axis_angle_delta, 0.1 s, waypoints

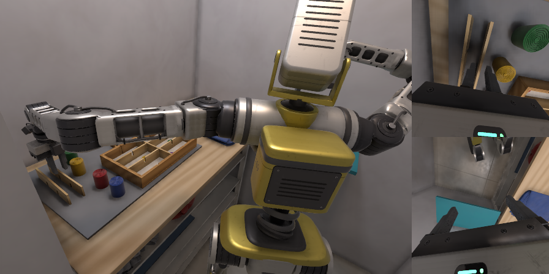R 308 -147 302, 0 0 -100, 0 100 0, 110. L 58 718 72, 0 0 -100, 90 -44 0, 22. Base. Camera -481 191 582, 86 5 -51, 10 -99 7

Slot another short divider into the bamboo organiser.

right position: 0.0 0.0 0.0
left position: 0.1 0.0 -3.0; rotation: -0.85 0.11 0.52 0.8
base: 0.0 0.0 0.0
